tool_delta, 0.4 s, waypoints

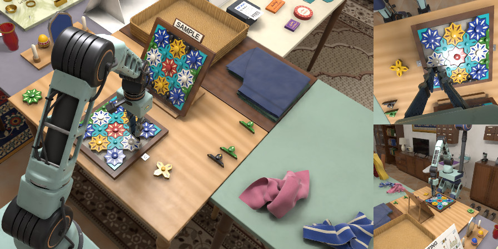R -72 1053 758, 0 100 0, -80 0 60, 12. Base. Camera 1142, 8 80 60, 100 -9 0

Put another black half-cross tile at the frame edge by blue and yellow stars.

R584590508499500493495 B500500500
